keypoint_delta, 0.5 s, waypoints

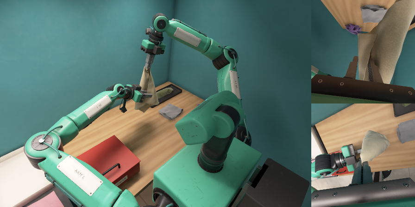R -24 404 840, -25 96 -9, 78 25 57, 2. L -22 567 824, 71 42 57, -62 -1 78, 25. Base. Camera 841, 2 61 79, 100 -3 0

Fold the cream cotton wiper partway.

R500500500496499497503501502 L496553497499500501499500501 B500500500
